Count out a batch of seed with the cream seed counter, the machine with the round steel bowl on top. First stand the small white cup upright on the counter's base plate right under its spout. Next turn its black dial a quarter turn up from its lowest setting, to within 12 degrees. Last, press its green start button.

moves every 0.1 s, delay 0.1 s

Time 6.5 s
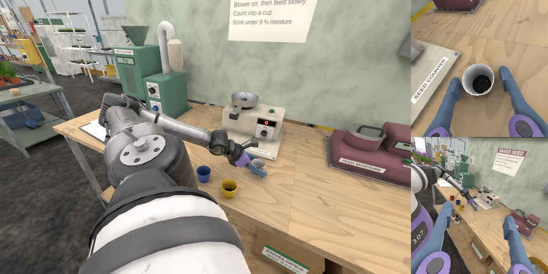C533 R582529236470512595595499530100e582596156 L553617371578562510513500401076e436551358

L500500500
L500500500500500500472
hold
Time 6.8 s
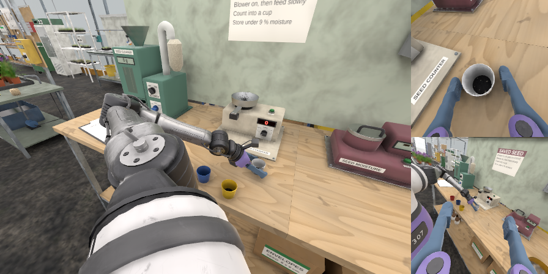C533 R582529236470512595595499530100e582596156 L553617372578562510513500401076e437551359

hold
hold
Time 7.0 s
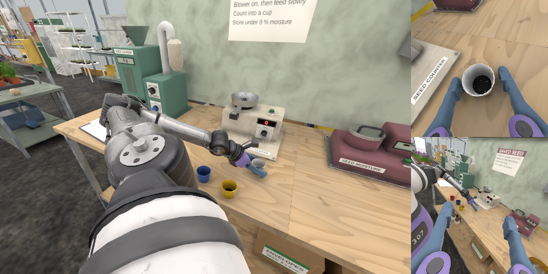C533 R582529236470512595595499530100e582596156 L553618372578562510513500401064e437551359

hold
hold
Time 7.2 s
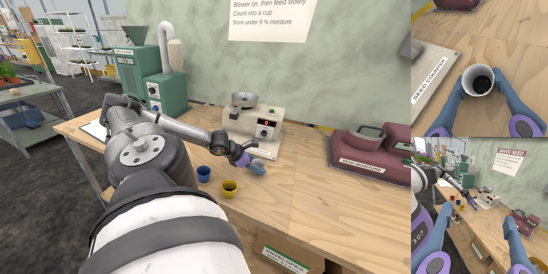C533 R582529236470512595595499530100e582596156 L553618372578562510513500401049e437551359

L497492505500499500500
L494484511500497500500
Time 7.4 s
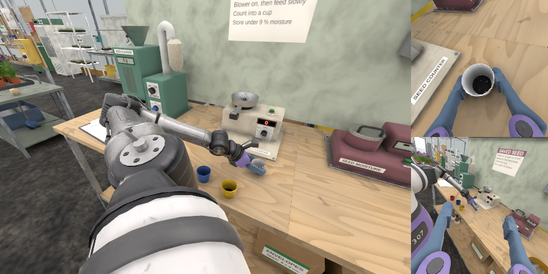C533 R582529236470512595595499530100e582596156 L553617372578562510513500401049e437551359

L489482519500496500500
L484483528500495500500e487494491
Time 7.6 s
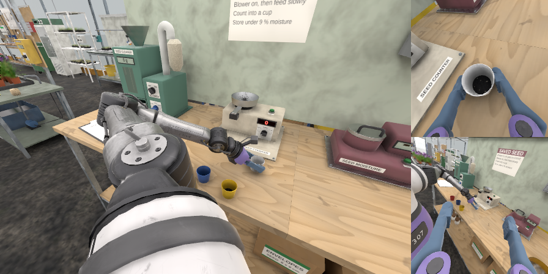C533 R582529236470512595595499530100e582596156 L552614374578562512515500401049e435550358

L479490536500494500500e487493491
L476497540500494500500e490493493
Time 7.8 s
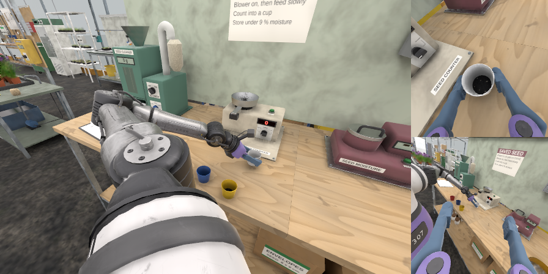C533 R582529236470512595595499530100e582596156 L547610382577562515520500402049e431547355

L475500542501494500500e493499494
L475500543501494500500e492506493
